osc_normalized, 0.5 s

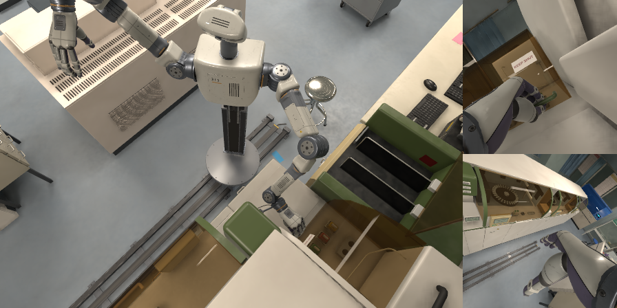R 353 -401 1722, 0 0 -100, 100 0 0, 96, tips 15 -12 123, 21 106 124, 4 106 125, -13 107 122, -28 104 102. L 662 415 1041, 51 44 -74, -43 -61 -66, 0, tips 15 -44 123, 22 -51 124, 5 -46 123, -12 -48 120, -23 -59 109. Base. Camera 886 158 2374, -40 -8 -91, -17 99 -1

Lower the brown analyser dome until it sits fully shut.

[0.000, 0.000, 0.000, 0.000, 0.000, 0.000, -1.00, 0.000, 0.000, 0.000, 0.000, 0.000, 0.000, 0.000, 0.000, 0.000, 0.000, 0.000, 0.000, 0.000, 0.000, 0.000, 0.026, 0.033, -0.052, 0.000, 0.000, 0.000, 1.00, 0.007, -0.005, -0.005, 0.000, 0.000, 0.000, -0.002, 0.000, 0.007, 0.000, 0.000, 0.000, -0.017, 0.011, -0.004, 0.000, 0.000, 0.000]
